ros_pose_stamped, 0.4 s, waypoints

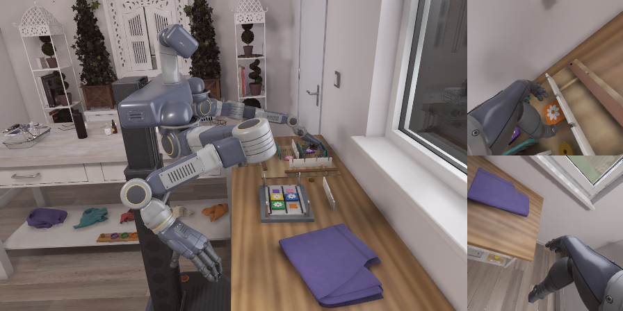R 140 -526 200, 0 0 -100, 96 -27 0, 96, tips 15 -12 123, 21 106 124, 4 106 125, -13 107 122, -28 104 102. L 649 438 51, 0 0 -100, -100 -1 0, 62, tips 15 -8 124, 24 -85 125, 7 -85 125, -10 -40 66, -21 -39 60. Base. Camera 266 -1129 755, -2 92 -40, 100 0 -5
right_pose: {position: {x: 0.1399, y: -0.5260, z: 0.2000}, orientation: {x: -0.796, y: -0.606, z: -0.001, w: 0.000}}
right_gripper: {position: 0.0960}
right_thumb: {thumb_x: 0.0150, thumb_y: -0.0120, thumb_z: 0.1231}
right_index: {index_x: 0.0211, index_y: 0.1057, index_z: 0.1242}
right_middle: {middle_x: 0.0040, middle_y: 0.1063, middle_z: 0.1253}
right_ring: {ring_x: -0.0125, ring_y: 0.1067, ring_z: 0.1216}
right_little: {little_x: -0.0281, little_y: 0.1044, little_z: 0.1022}
left_pose: {position: {x: 0.6492, y: 0.4375, z: 0.0508}, orientation: {x: -0.710, y: 0.704, z: 0.000, w: 0.000}}
left_gripper: {position: 0.0617}
left_thumb: {thumb_x: 0.0151, thumb_y: -0.0082, thumb_z: 0.1242}
left_index: {index_x: 0.0242, index_y: -0.0851, index_z: 0.1251}
left_middle: {middle_x: 0.0066, middle_y: -0.0848, middle_z: 0.1251}
left_ring: {ring_x: -0.0096, ring_y: -0.0402, ring_z: 0.0657}
left_little: {little_x: -0.0214, little_y: -0.0389, little_z: 0.0597}
base: {forward: 0.0000, left: 0.0000, turn_left: 0.000}

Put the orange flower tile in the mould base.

right_pose: {position: {x: 0.1400, y: -0.5259, z: 0.2001}, orientation: {x: -0.796, y: -0.606, z: -0.001, w: 0.001}}
left_pose: {position: {x: 0.6487, y: 0.4374, z: 0.0230}, orientation: {x: -0.713, y: 0.701, z: 0.000, w: 0.000}}
left_gripper: {position: 0.0619}
left_thumb: {thumb_x: 0.0152, thumb_y: -0.0082, thumb_z: 0.1242}
left_index: {index_x: 0.0241, index_y: -0.0853, index_z: 0.1251}
left_middle: {middle_x: 0.0065, middle_y: -0.0850, middle_z: 0.1251}
left_ring: {ring_x: -0.0097, ring_y: -0.0407, ring_z: 0.0653}
left_little: {little_x: -0.0212, little_y: -0.0389, little_z: 0.0598}
base: {forward: 0.0000, left: -0.0001, turn_left: 0.000}
